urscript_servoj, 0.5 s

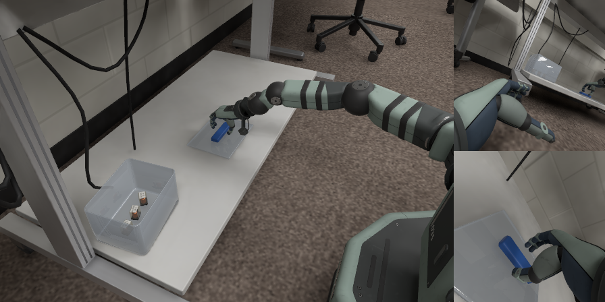R joints 89 36 74 45 29 8 -81, 736 -375 192, 23 -16 -96, 97 1 23, 45, tips 13 11 104, 20 68 105, 5 68 105, -8 34 56. L joints 36 60 65 96 -69 -14 -47, 400 190 104, 33 -93 -14, -93 -29 -25, 81, tips 13 10 103, 18 -89 104, 3 -89 105, -11 -90 102. Torso joints 14. Camera 306 474 891, 33 -69 -64, -90 -44 0
servoj([1.5478, 0.6221, 1.2936, 0.7794, 0.5126, 0.1401, -1.4122]) # right
rq_move(114) # right
set_thumb([0.013, 0.011, 0.104]) # right
set_index([0.020, 0.068, 0.105]) # right
set_middle([0.005, 0.068, 0.105]) # right
set_ring([-0.008, 0.034, 0.056]) # right
servoj([0.6216, 1.0411, 1.1405, 1.6733, -1.2007, -0.2370, -0.8197]) # left
rq_move(0) # left
set_thumb([0.013, 0.010, 0.103]) # left
set_index([0.018, -0.089, 0.104]) # left
set_middle([0.003, -0.089, 0.105]) # left
set_ring([-0.011, -0.090, 0.102]) # left
set_torso([0.014])

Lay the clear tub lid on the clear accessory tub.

servoj([1.5165, 0.5972, 1.2834, 0.7283, 0.4780, 0.1182, -1.4149]) # right
rq_move(170) # right
set_thumb([0.013, 0.019, 0.104]) # right
set_index([0.020, 0.058, 0.105]) # right
set_middle([0.005, 0.058, 0.105]) # right
set_ring([-0.008, 0.034, 0.055]) # right
